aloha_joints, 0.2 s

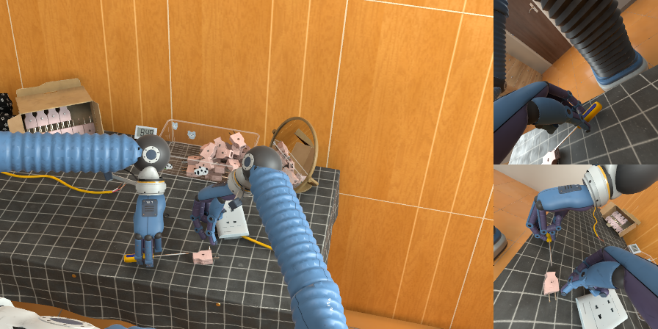R joints 54 45 -43 92 91 -82 -36, 727 -281 654, -25 4 -97, 30 95 -4, 2, tips 16 29 144, 15 57 142, 6 35 81, -9 31 71. L joints 84 9 -89 79 111 -88 -95, 645 -155 644, 0 1 -100, 96 28 1, 10, tips 15 -28 145, 23 -55 143, 5 -52 142, -9 -36 58. Torso joints 218. Camera -521 -616 1936, 76 15 -64, 22 -97 3
[1.467, 0.165, -1.555, 1.386, 1.945, -1.542, -1.661, 0.09, 0.015, -0.028, 0.145, 0.023, -0.055, 0.143, 0.005, -0.052, 0.142, -0.009, -0.036, 0.058, 0.947, 0.788, -0.743, 1.604, 1.595, -1.435, -0.623, 0.01, 0.016, 0.029, 0.144, 0.015, 0.057, 0.142, 0.006, 0.035, 0.081, -0.009, 0.031, 0.071, 0.218]

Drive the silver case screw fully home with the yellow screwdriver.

[1.460, 0.173, -1.550, 1.403, 1.947, -1.522, -1.624, 0.00, 0.017, -0.054, 0.142, 0.020, -0.039, 0.136, 0.005, -0.040, 0.136, -0.009, -0.035, 0.058, 0.959, 0.775, -0.747, 1.574, 1.619, -1.472, -0.682, 0.00, 0.015, 0.027, 0.143, 0.015, 0.056, 0.142, 0.006, 0.035, 0.082, -0.009, 0.031, 0.071, 0.218]
